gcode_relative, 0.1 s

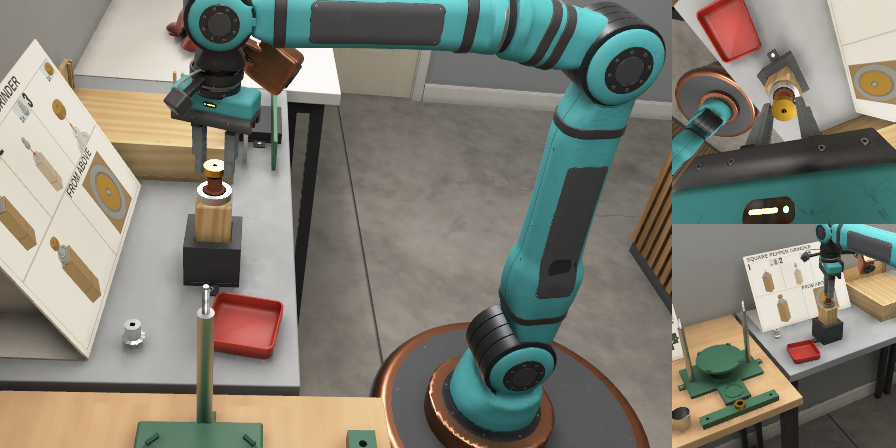R 625 14 191, 0 0 -100, 93 -36 0, 31. Camera 643 882 724, -19 -79 -58, -98 15 12

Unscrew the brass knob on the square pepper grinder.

G91 G1 X0.0 Y0.0 Z0.0 A0.1 B-0.1 C12.1 S21.5
